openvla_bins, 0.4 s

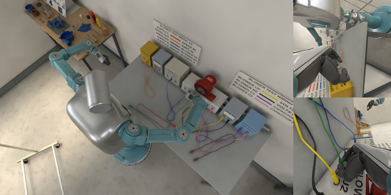R 368 -8 1404, 46 -5 89, -78 -50 37, 2, tips 20 34 107, 18 57 108, 7 45 63. L -321 -319 1526, 68 8 73, -36 -83 42, 13, tips 17 -27 107, 17 -67 108, 7 -44 74. Base. Camera 1358, -11 -41 -91

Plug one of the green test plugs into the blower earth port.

136 120 130 126 124 118 0 128 128 128 128 128 128 128 128 128 128 128 128 128 128 128 35 128 128 128 128 128 128 128 128 128 128 128 128
